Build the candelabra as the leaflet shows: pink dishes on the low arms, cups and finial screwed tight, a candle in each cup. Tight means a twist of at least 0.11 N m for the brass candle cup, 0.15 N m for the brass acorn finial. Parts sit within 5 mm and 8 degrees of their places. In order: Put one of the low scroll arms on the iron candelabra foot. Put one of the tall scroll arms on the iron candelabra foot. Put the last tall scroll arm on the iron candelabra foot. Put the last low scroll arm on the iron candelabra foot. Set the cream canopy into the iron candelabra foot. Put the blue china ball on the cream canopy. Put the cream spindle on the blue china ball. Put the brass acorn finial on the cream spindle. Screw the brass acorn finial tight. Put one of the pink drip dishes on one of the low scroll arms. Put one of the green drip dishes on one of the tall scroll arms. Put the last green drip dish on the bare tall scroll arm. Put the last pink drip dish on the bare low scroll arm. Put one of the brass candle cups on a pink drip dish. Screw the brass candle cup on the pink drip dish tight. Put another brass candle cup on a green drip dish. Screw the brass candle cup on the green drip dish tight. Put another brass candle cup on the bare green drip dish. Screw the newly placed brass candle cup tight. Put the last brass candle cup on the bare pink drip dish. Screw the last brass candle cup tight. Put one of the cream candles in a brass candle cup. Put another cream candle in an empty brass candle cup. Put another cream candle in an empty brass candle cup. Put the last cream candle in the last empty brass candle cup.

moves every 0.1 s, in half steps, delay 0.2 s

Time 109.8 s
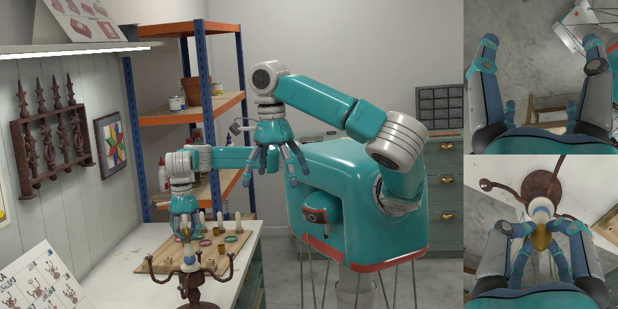C512 R454632611500600500556500583024t500482622i519500622m500519622r481500622e462589683 L516572529500600500461500592126t500573623i573500623m500427623r427500623e573553500

R500500500500608500500
R502500499500610500500t500513493i483499492m501481490r518499491
R502500499500610500500
R502500499500610500500e502490504
R502500499499610498500
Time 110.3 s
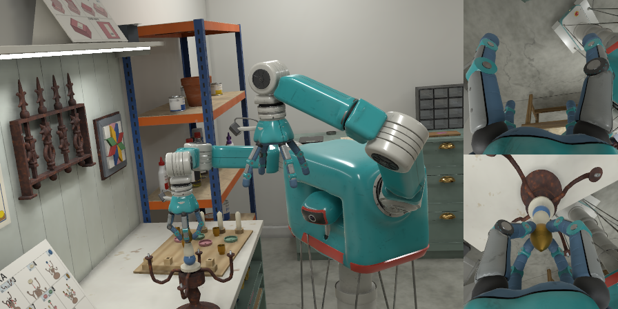C512 R454632611500600500599500487024t500482622i519500622m500519622r482500622e462588683 L516572529500600500461500592126t500573623i573500623m500427623r427500623e573553500

R502500499499608498500
R502500499500608500500i483499492m501481490r517499491
R502500499500610500500
R502500499500610500500e501494502
R502500499500608500500
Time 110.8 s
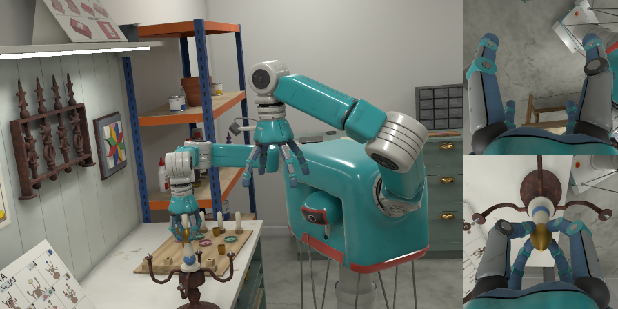C512 R454632611500600500550500413024t500482622i519500622m500519622r482500622e462586683 L516572529500600500461500592126t500573623i573500623m500427623r427500623e573553500

R502500499500608500500
R502500499498608501500e502490504
R501500497498610501500
R501500497500610500500i483499492m501482491r517499492
R499500498499608498500
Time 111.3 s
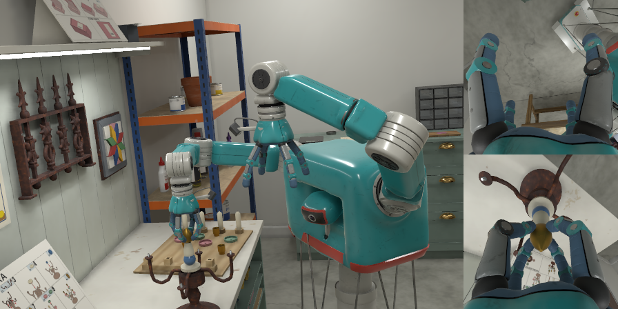C512 R454632611500600500452500412024t500482622i519500622m500519622r481500622e463584683 L516572529500600500461500592126t500573623i573500623m500427623r427500623e573553500

R500500500497608499500e501490502
R500500500498608501500
R499500498500610500500
R500500500500610500500
R500500500500608500500
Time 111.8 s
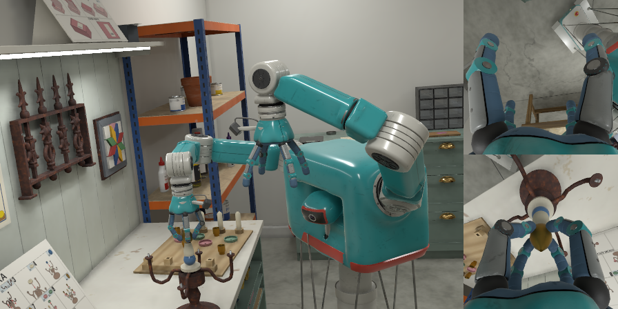C512 R455632611500600500400500494024t500482622i519500622m500519622r481500622e463582684 L516572529500600500461500592126t500573623i573500623m500427623r427500623e573552500

R500500500500608500500e503488501
R500500500500610500500t500510495i487499495m501486494r513499494
R500500500500610500500t500504498i496500498m500495498r505500498
R500500500500600500500t500499500i501500500m500501500r499500500
R500502500500562500500t500498500i502500500m500502500r498500500e503490501
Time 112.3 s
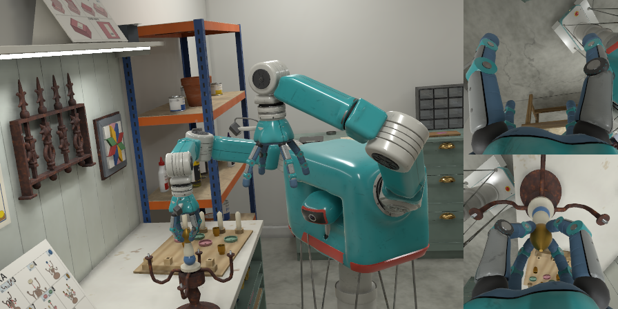C512 R455632611500600500443500582024t500482622i519500622m500519622r481500622e464579683 L516572529500600500461500592126t500573623i573500623m500427623r427500623e573553500

R500500500500514500500t500497500i503500500m500503500r497500500
R502498499500458500500t500496500i504500500m500504500r496500500
R503498501498414501500
R503498501498394501500t500497500i503500500r497500500
R501496502500390500500t500497500i503500500m500502500r497500500
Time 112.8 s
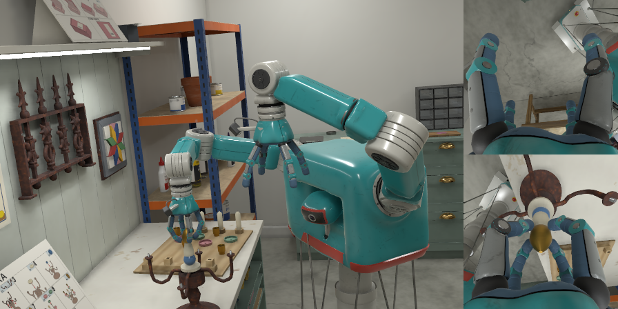C512 R454633611500600500456500590032t500477622i523500622m500523622r477500622e464578683 L516572529500600500461500592126t500573623i573500623m500427623r427500623e573553500

R503496501500388500500t500497501i503500501m500502501e499504498
R502498499501388502500r498500501
R501498502501388502500
R501498502500390500500m500501500
R501496502500390500500
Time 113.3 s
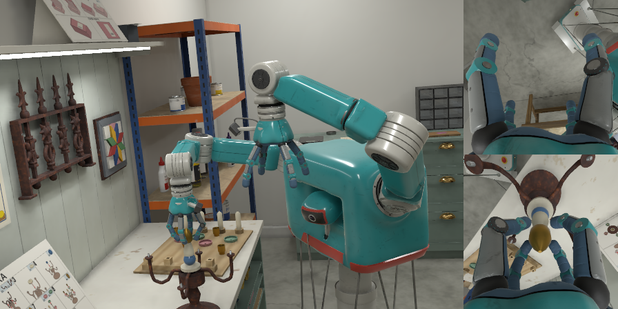C512 R454633611500600500400500508039t500473623i526500623m500526623r473500623e463581683 L516572529500600500461500592126t500573623i573500623m500427623r427500623e573553500

R502496499500388500500
R502498499500388500500e499506498
R503498501500390500500
R503496501501390502500
R503498501501388502500
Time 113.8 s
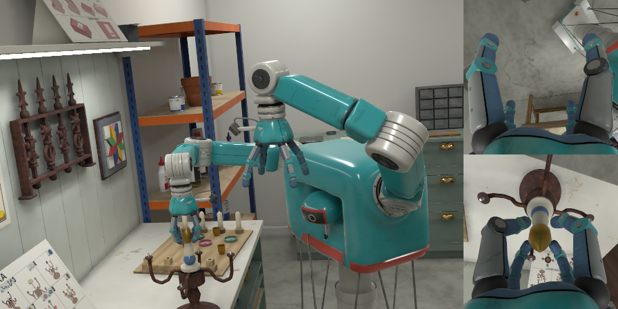C512 R454633611500600500451500413040t500473623i527500623m500527623r473500623e463584683 L516572529500600500461500592126t500573623i573500623m500427623r427500623e573553500

R503498501500388500500
R501498502500388500500e499504498
R500496500500388500500
R502496499500390500500
R503498501500390500500
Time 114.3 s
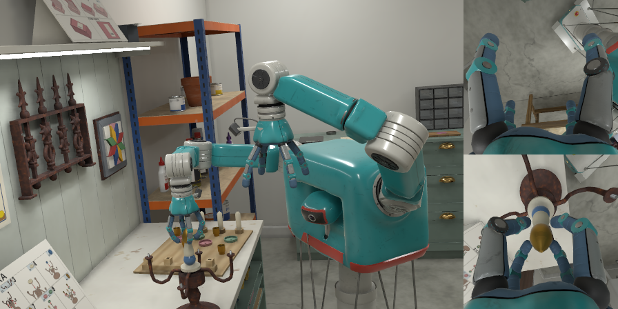C512 R454633611500600500551500414040t500473623i527500623m500527623r473500623e462586683 L516572529500600500461500592126t500573623i573500623m500427623r427500623e573553500

R501498502501388502500e500502500
R501498502501388502500
R503496501500390500500
R503496501500390500500
R501498502500388500500e499504498
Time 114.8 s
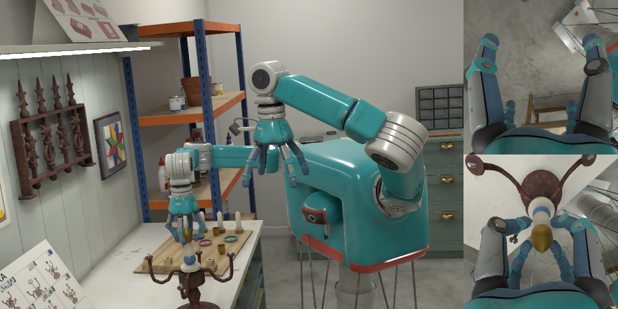C512 R454633611500600500600500501040t500473623i527500623m500527623r473500623e462588683 L516572529500600500461500592126t500573623i573500623m500427623r427500623e573553500

R503498501500388500500
R502496499498390501500t500504500i496500500m500496500r505500500
R503498501500390500500t500511500i489500500m500489500r512500500
R501498502500396500500t500504499i494500498m500494498r507500498e500500500
R501498502500434500500t500502500i497500500m500497500r503500500
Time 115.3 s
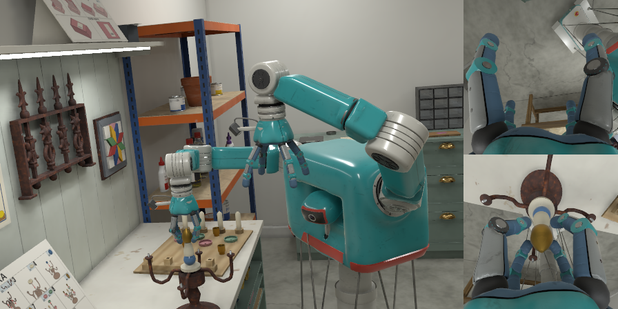C512 R454633611500600500559500581037t500475623i525500623m500526623r475500624e462589683 L516572529500600500461500592126t500573623i573500623m500427623r427500623e573552500

R501496502t500501500i498500499m500498499r503500499
Rt500508498i490500497m500489497r512500496
Rt500513495i482500492m500481492r520500491
R500496500500508500500t500515493i479500489m500478489r523500488
R500496500500546500500t500512494i483500491m500482491r519500490
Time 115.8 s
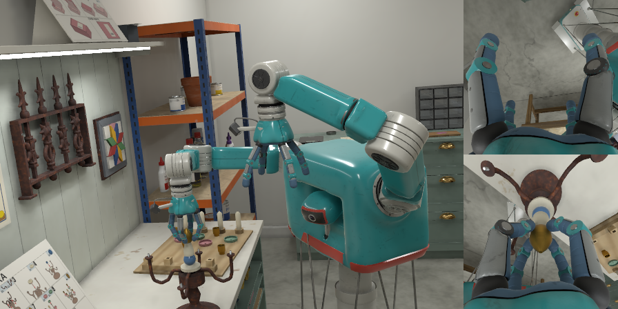C512 R454633611500600500523500597025t500481623i519500623m500520623r480500623e462589683 L516572529500600500461500592126t500573623i573500623m500427623r427500623e573553500

R502496499500586500500t500510495i485500493m500484492r517500492
R502496499498606501500t500511494i483500492m500482491r519500490
R502496499498610501500t500513494i481500491m500480490r521500489
R502496499500612500500t500513493i480500489m500479489r522500488e501490497
R502496499500612500500
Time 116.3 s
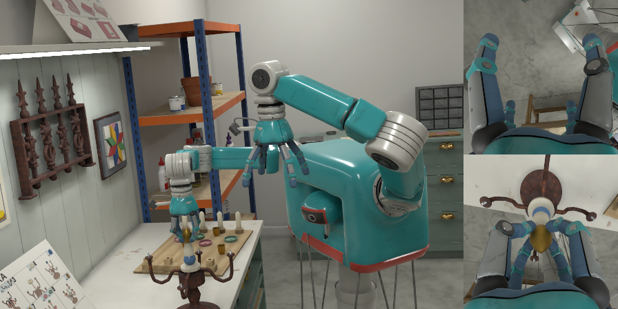C512 R454633611500600500577500564024t500482623i519500623m500519623r481500623e462589683 L516572529500600500461500592126t500573623i573500623m500427623r427500623e573553500

R502496499500612500500
R502496499500612500500
R502496499500610500500e501490497
R502496499500610500500
R502496499498612501500
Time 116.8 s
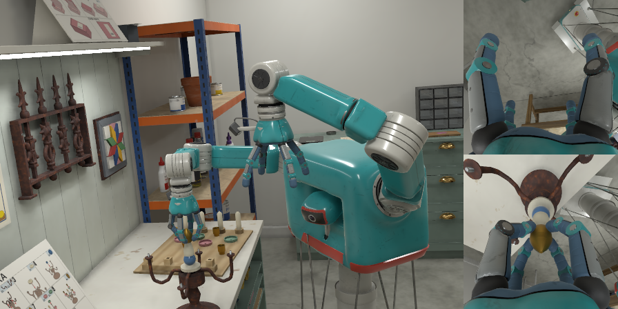C512 R454633611500600500594500466024t500482623i519500623m500519623r481500623e462588683 L516572529500600500461500592126t500573623i573500623m500427623r427500623e573553500

R502496499498612501500
R501496497500610500500e502490499
R501496497500610500500
R500496500500612500500
R500496500498612501500
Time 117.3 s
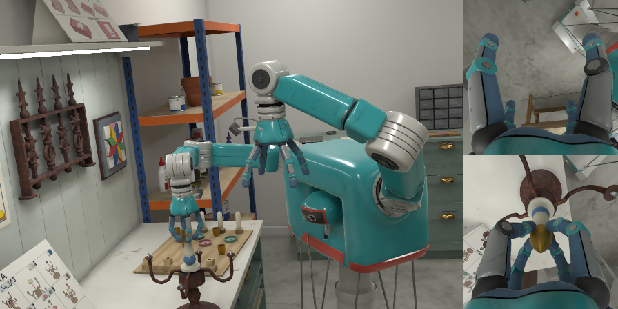C512 R455633611500600501518501402024t500481623i519500623m500519623r481500623e462586683 L516572529500600500461500592126t500573623i573500623m500427623r427500623e573553500

R500496500498612501500e502488504
R500496500500612500500
R500496500500612500500
R500496500500610500500
R500496500498610501500
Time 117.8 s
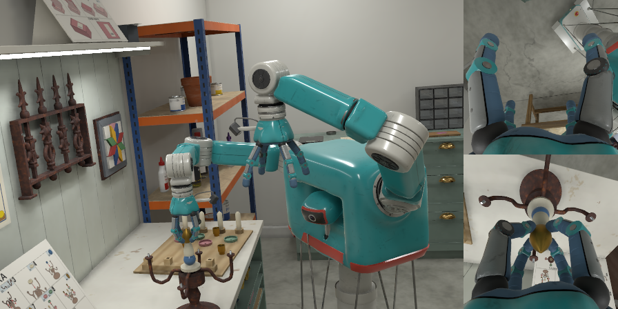C512 R455633611500600501418500443024t500481623i519500622m500519623r481500623e463583683 L516572529500600500461500592126t500573623i573500623m500427623r427500623e573553500

R500496500498612501500e503484501
R500496500500612500500
R500496500500612500500
R500496500500612500500
R500496500498610501500t500510495i485500493m500484492r517500492
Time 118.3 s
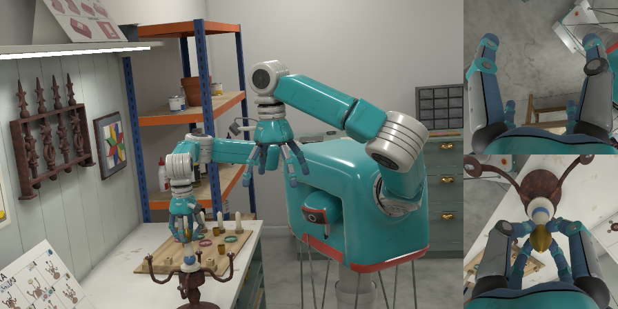C512 R454633611500600501409500542024t500481623i518500622m500519623r481500623e463581683 L516572529500600500461500592126t500573623i573500623m500427623r427500623e573553500

R500496500498610501500t500504499i495500498m500494498r506500498e503486501
R502496499500604500500t500499500i501500500m500501500r499500500
R502496499500564500500t500498500i502500500m500502500r498500500
R502498499500514500500t500497500i503500500m500503500r497500500
R503498501500458500500t500496500i504500500m500503500r497500500
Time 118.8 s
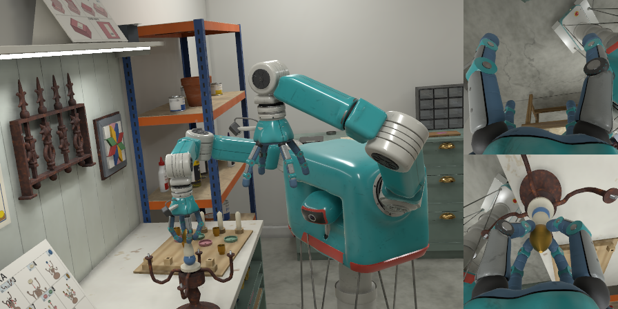C512 R454633611500600501474499596027t500480623i520500623m500521623r479500624e464578683 L516572529500600500461500592126t500573623i573500623m500427623r427500623e573552500

R503498501500414500500t500494500i506500500m500506499r494500499
R501498502500394500500m500505500
R501498502500390500500m500503500r497500500e499506503
R503496501500388500500i502500500
R503496501500388500500t500499500
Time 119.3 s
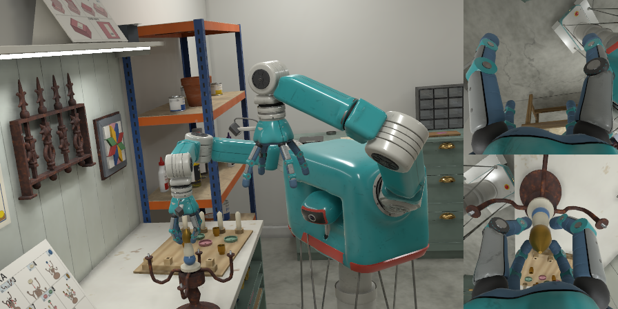C512 R454633611500600500424500565039t500474623i526500623m500527623r473500623e463580683 L516572529500600500461500592126t500573623i573500623m500427623r427500623e573553500

R503498501500388500500
R501498502500390500500
R500496500500390500500e499506498
R500496500500388500500
R503498501501388502500
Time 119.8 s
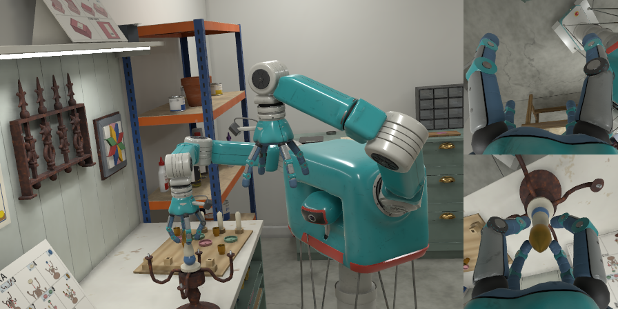C512 R454633611500600500406501467041t500473623i527500623m500527623r473500623e463583683 L516572529500600500461500592126t500573623i573500623m500427623r427500623e573553500

R503498501501390502500
R503496501500390500500e499504498
R503498501500388500500
R501498502500388500500
R501498502500388500500
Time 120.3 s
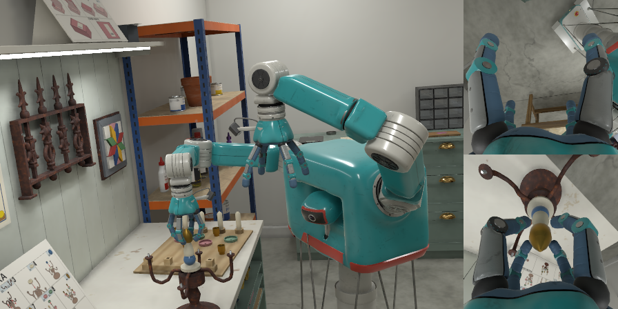C512 R454633611500600500481500402041t500473623i527500623m500527623r473500623e463585683 L516572529500600500461500592126t500573623i573500623m500427623r427500623e573553500

R502496499500390500500e500502500
R502496499500390500500
R503496501500388500500
R503498501500388500500
R501498502501390502500
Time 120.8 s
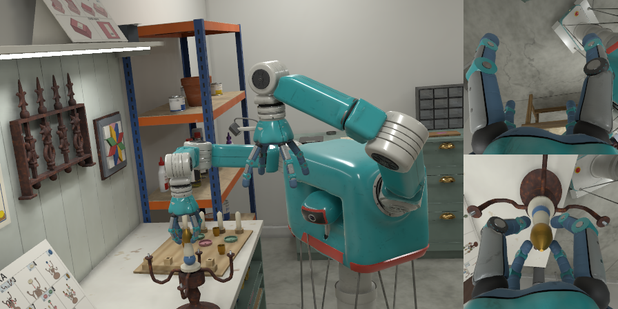C512 R454633611501600500582500442041t500473623i527500623m500527623r473500623e462587683 L516572529500600500461500592126t500573623i573500623m500427623r427500623e573553500

R501498502501390502500e500502500
R503496501500388500500
R503496501500388500500
R500498500500388500500
R500498500500390500500t500504500i497500500m500496500r505500500e500502500
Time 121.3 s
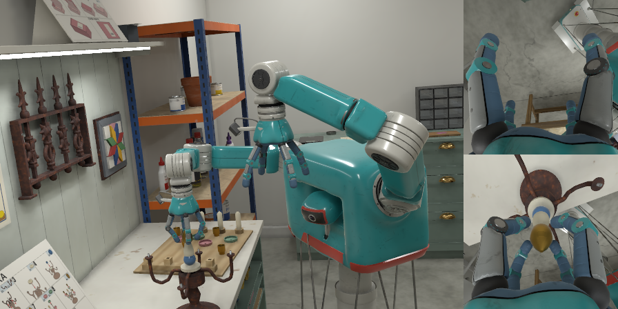C512 R454633611500600501595500531041t500473623i527500623m500527623r473500623e462588683 L516572529500600500461500592126t500573623i573500623m500427623r427500623e573553500

R503498501500390500500t500511500i489500500m500489500r511500500
R503496501500396500500t500503499i495500499m500495498r506500498
R503496501500434500500t500502500i498500500m500498500r503500500
Rt500503500i499500500m500499499r502500499
R500498500498496501500t500507498i491500497m500490497r510500496
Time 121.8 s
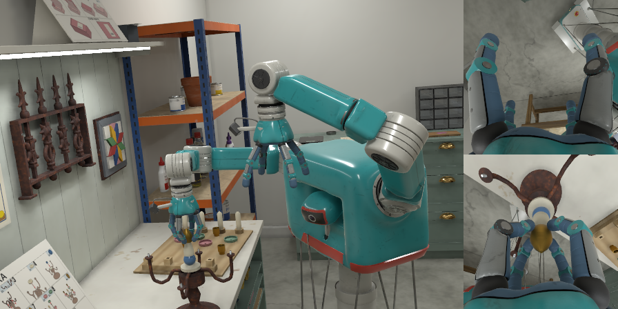C512 R454633611500600501527499596029t500479623i521500623m500521623r479500623e462590682 L516572529500600500461500592126t500573623i573500623m500427623r427500623e573553500

Rt500512495i483500493m500482493r518500492
Ri485500493m500483493
R501496502500508500500t500508496i487500494r516500493
R501496502500546500500
R501496502500588500500e501490502
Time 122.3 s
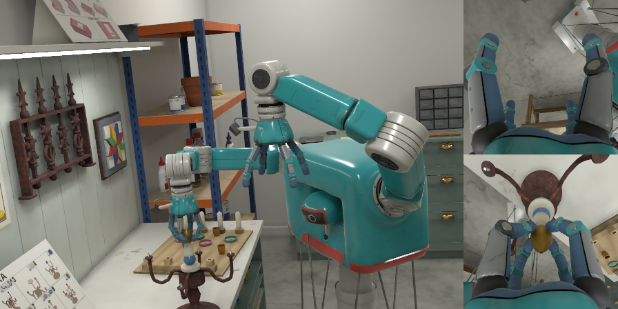C512 R454633611500600500523500597025t500482622i519500622m500520623r481500623e462590683 L516572529500600500461500592126t500573623i573500623m500427623r427500623e573553500

R501496502500608500500
R503496501500612500500
R503496501500612500500
R503496501500610500500
R503496501500610500500e502488504
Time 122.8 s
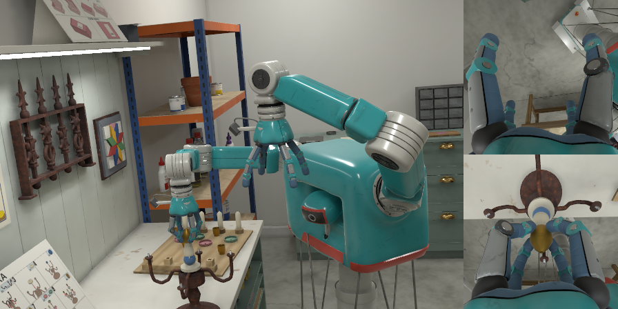C512 R454633611500600500589500546025t500482622i519500622m500520623r481500623e462589683 L516572529500600500461500592126t500573623i573500623m500427623r427500623e573552500

R502496499500612500500
R502496499500612500500
R502496499500612500500
R502496499498612501500t500510496i484500493m500482492r517500492
R502496499498610501500t500511495i482500491m500481490r519500491
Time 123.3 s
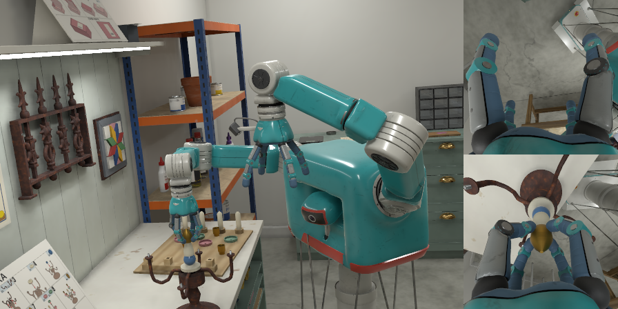C512 R454633611500600501585500447025t500482622i519500622m500520623r481500623e462587683 L516572529500600500461500592126t500573623i573500623m500427623r427500623e573553500

R502496499500610500500t500512494i480500490m500479489r520500490e502486499
R502496499500612500500
R502496499500612500500r520500489
R502496499498612501500
R501496497498612501500
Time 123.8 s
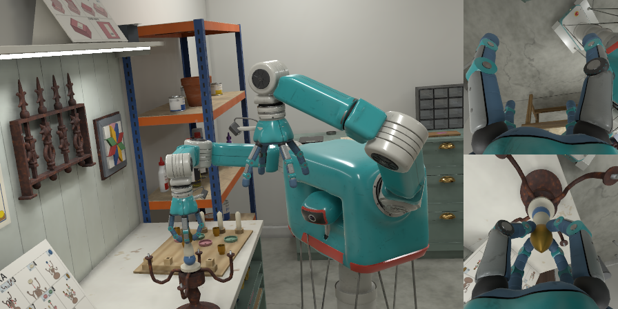C512 R454633611500600501487501401024t500482622i519500622m500520623r482500623e463585683 L516572529500600500461500592126t500573623i573500623m500427623r427500623e573553500

R501496497500610500500e502490499
R501496497499610498500
R499496498498612501500
R499496498498612501500
R499496498500612500500e503488501
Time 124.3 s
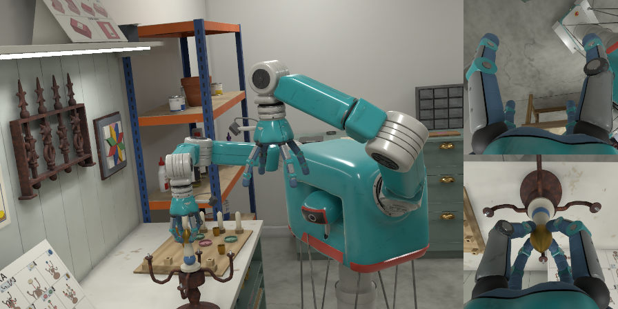C512 R455633611500600500408500461024t500482622i519500622m500520623r481500623e463583683 L516572529500600500461500592126t500573623i573500623m500427623r427500623e573553500

R499496498500612500500
R500496500500612500500
R500496500498612501500
R500496500500612500500t500509496i486500493m500484492r516500492e503488501
R500496500500610500500t500503499i495500498m500494498r506500498
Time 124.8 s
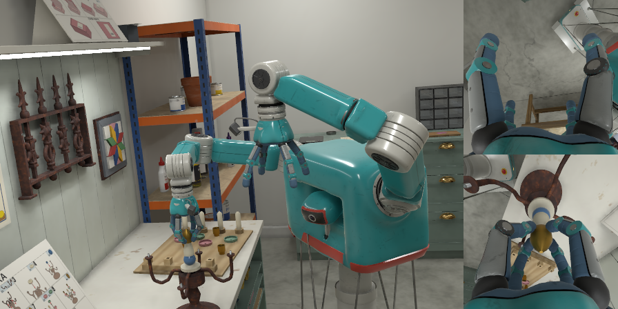C512 R455633611500600500414500551024t500482622i519500622m500520623r481500623e463581683 L516572529500600500461500592126t500573623i573500623m500427623r427500623e573553500

R500496500500602500500t500499500i501500500m500501500r499500500
R501496502500564500500t500498500i502500500m500502500r498500500
R501498502500516500500t500497500i503500500m500503500r497500500
R501498502500462500500t500496500i504500500m500504500r496500500e501498502
R503498501500422500500t500494500i505500500m500505500r494500500
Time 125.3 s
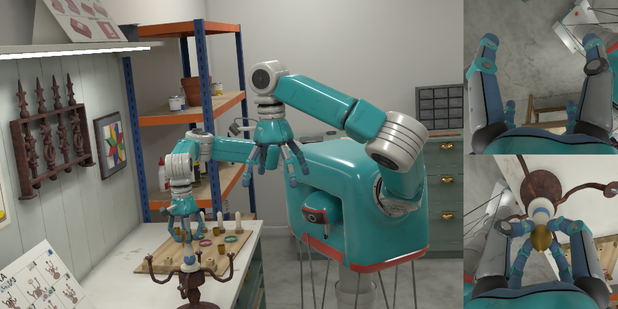C512 R454633611500600500476500597029t500479623i521500623m500522623r478500623e464579683 L516572529500600500461500592126t500573623i573500623m500427623r427500623e573553500

R503498501500404500500i505500500r495500500
R503498501500400500500r497500500
R503498501498400501500
R502496499498400501500e498508501
R501496502501400502500
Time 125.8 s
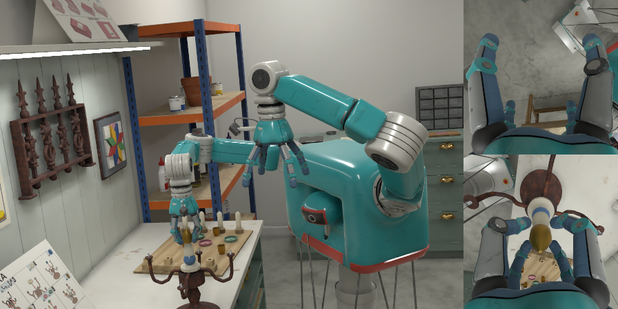C512 R454633611500600500411500546040t500474623i526500623m500527623r473500623e463582683 L516572529500600500461500592126t500573623i573500623m500427623r427500623e573553500

R501496502501400502500
R503498501500400500500
R502498499500400500500e499506498
R501498502500400500500
R501496502500400500500
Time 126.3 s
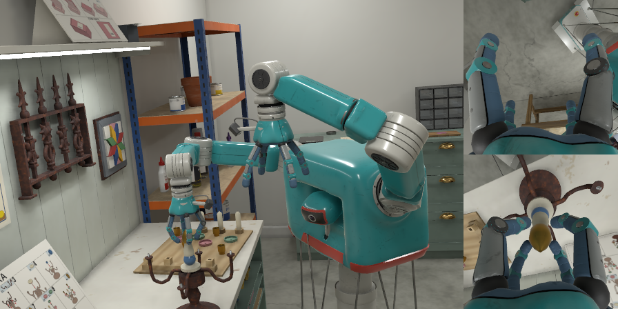C512 R454633611500600500410500456040t500473623i527500623m500527623r473500623e463584683 L516572529500600500461500592126t500573623i573500623m500427623r427500623e573553500

R503498501501400502500
R502498499501400502500e500504500
R502498499500400500500
R501496502500400500500
R501498502500400500500
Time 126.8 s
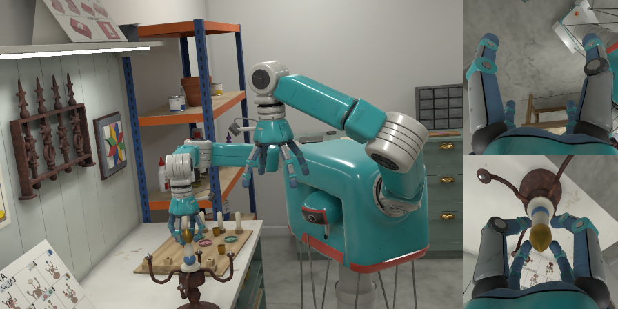C512 R454633611500600500482500402040t500473623i527500623m500527623r473500623e463586683 L516572529500600500461500592126t500573623i573500623m500427623r427500623e573553500

R503498501500400500500t500503501i497500501m500496500r505500500e500500500
R502496499501400502500t500511501i489500501m500488500r511500500
R503496501501406502500t500507500i493500500m500493500r507500499
R503498501500440500500t500505498i492500497m500492497r509500497
Rt500509495i485500493m500486493r515500493
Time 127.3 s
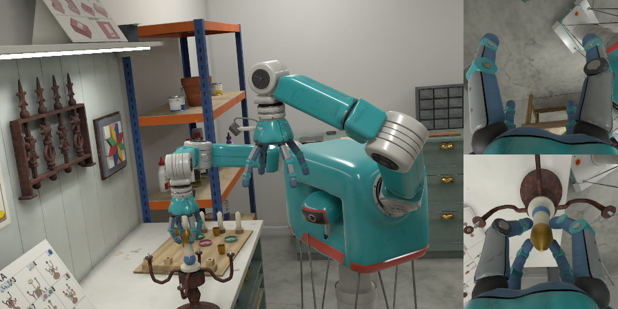C512 R454633611500600500561500421029t500479624i522500624m500522623r478500624e462586683 L516572529500600500461500592126t500573623i573500623m500427623r427500623e573553500

Rt500511495i485500493m500484493r516500493
Rt500510496m500486494r514500494
R503496501500508500500
R503496501500546500500
R503496501500588500500
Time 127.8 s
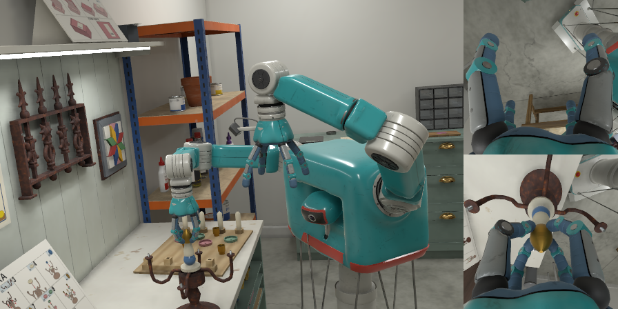C512 R454633611500600500574500432024t500481623i520500623m500519622r482500622e462587683 L516572529500600500461500592126t500573623i573500623m500427623r427500623e573553500

R502496499500606500500
R502496499500610500500e502488499
R502496499500612500500
R502496499498612501500t500511495i484500493m500484493r516500493
R502496499498610501500t500512494i482500491m500482491r518500491
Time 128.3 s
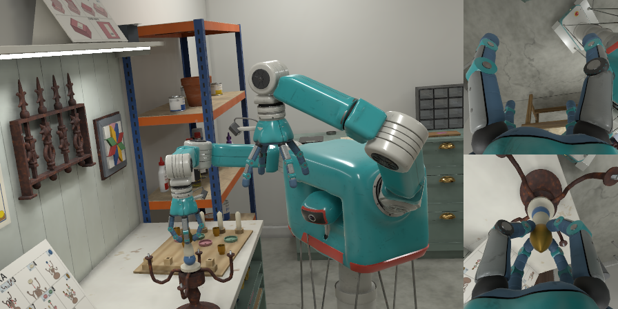C512 R454633611500600501488501401025t500481623i520500623m500519622r482500623e463585683 L516572529500600500461500592126t500573623i573500623m500427623r427500623e573553500

R502496499500606500500t500514493i480500490m500481490r520500490e502490499
R502496499500582500500
R502494499500556500500
R502496499497542499500m500481490
R502496499498540501500
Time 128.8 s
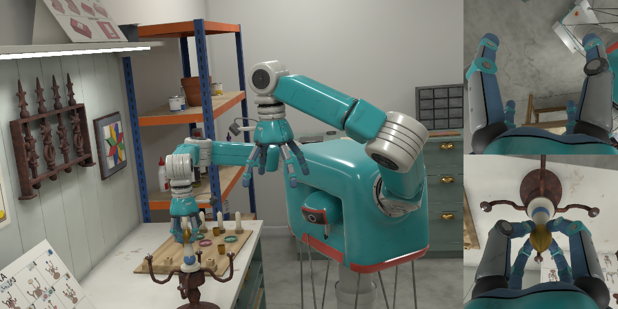C512 R454633611500600501419500442024t500481623i519500623m500519622r482500623e463584683 L516572529500600500461500592126t500573623i573500623m500427623r427500623e573553500

R502494499500540500500
R502496499500538500500
R502496499500538500500
R502494499500540500500
R502496499500540500500
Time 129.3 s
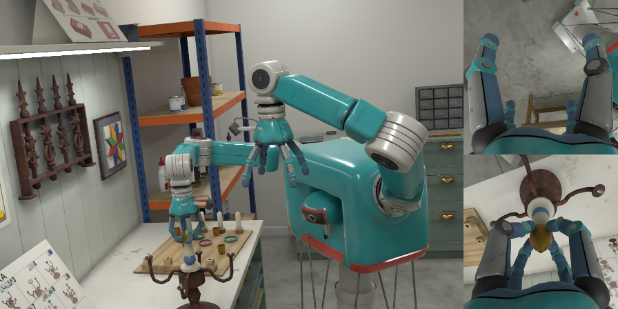C512 R454633611500600500403500475024t500481623i519500623m500519622r482500623e463584683 L516572529500600500461500592126t500573623i573500623m500427623r427500623e573553500

R502496499498540501500e502490504
R502494499498540501500i481499490r520499489
R502496499500540500500
R502496499500540500500
R502494499500538500500
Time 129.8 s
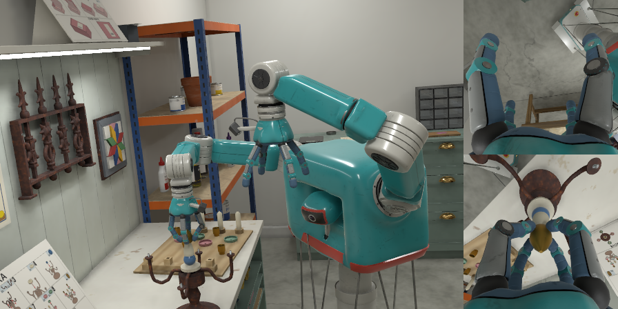C512 R454634611500600500400500509024t500481623i519500623m500519622r482500623e463582683 L516572529500600500461500592126t500573623i573500623m500427623r427500623e573553500

R502494499498538501500
R502496499498538501500i481499490r520499489
R502496499500530500500i481499490r520499489
R502494499500520500500i481499490r520499489
R502494499500514500500i481499490r520499489
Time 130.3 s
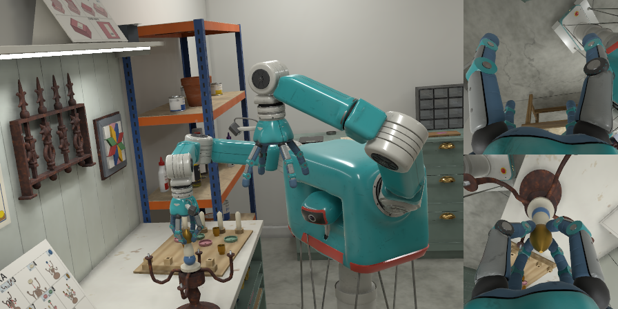C512 R454634611500600500410500543024t500481623i519500623m500519622r482500623e463582684 L516572529500600500461500592126t500573623i573500623m500427623r427500623e573553500

R500496500500514500500i481499490r520499489
R503498501500496500500i481499490r520499489
Ri481499490r520499489
Ri481498490r520499489
Ri481498490r520498489
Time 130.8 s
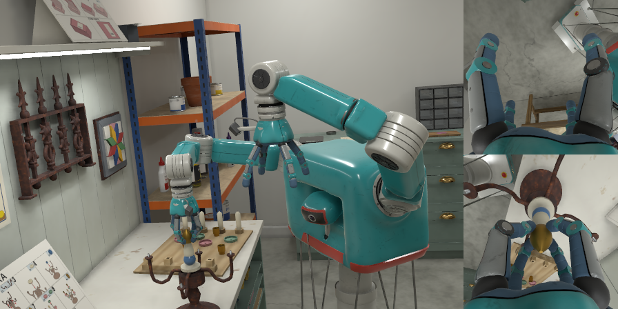C512 R455634611500600500412500548024t500481622i519500623m500519622r482500622e463582683 L516572529500600500461500592126t500573623i573500623m500427623r427500623e573553500

Ri481498490r520498489
R502496499500508500500i481498490r520498489
R502494499498522501500i481498490r520498489
R502494499498534501500i481498490m500480489r520498489
R501494497500538500500i481498490r520498489
R501494497500530500500i481498490r520498489
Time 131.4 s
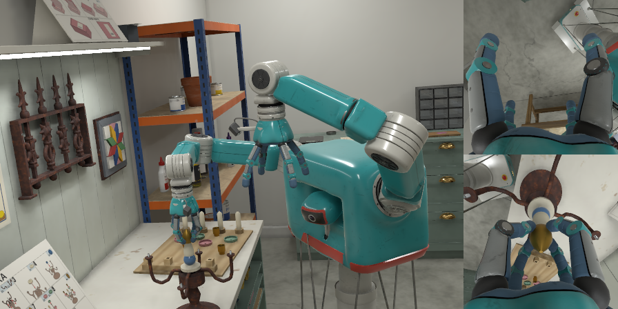C512 R455634611500600500418500557024t500481623i519500623m500519622r482500622e463582684 L516572529500600500461500592126t500573623i573500623m500427623r427500623e573553500

Ri481498490r520498489
Ri481498490r520498489
Ri481498490r520498489
Ri482498490r520498489
R502498499500500500500i482498490r520498489
Ri482498490r520498489
R502496499i481498491r520498489
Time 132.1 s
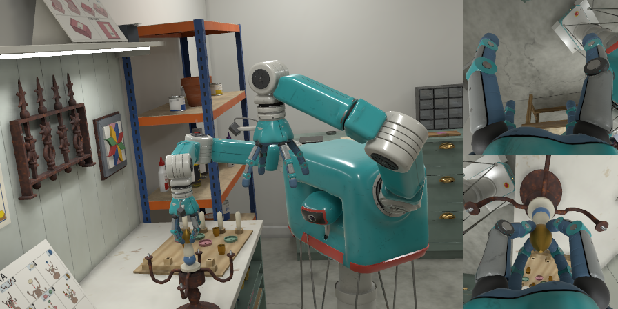C512 R455634611500600500428500569024t500481622i519500622m500519622r482500622e463581683 L516572529500600500461500592126t500573623i573500623m500427623r427500623e573553500

Ri482498491r520498489
R502498499500500500500i482498491r520498489
Ri481498490r520498489
Ri481498490r520498489
Ri481498491r520498489
Rt500509496i487498494m500485493r515498493
R502496499498504501500t500503499i496500499m500496499r505500499
R502494499499504503500t500499500i501500500m500501500r499500500
Rt500498500i502500500m500502500r498500500
Rt500497499i503500499m500503499r497500499
Rt500496500i504500500m500504500r496500500
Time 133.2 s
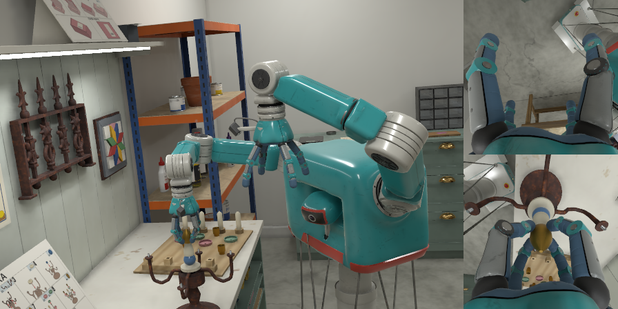C512 R454633611500600500428500570027t500480623i521500623m500521623r480500623e463581683 L516572529500600500461500592126t500573623i573500623m500427623r427500623e573553500

Rt500495500i505500500m500506500r494500500
Rm500504500
Rt500497500i503500500m500503500
hold
hold
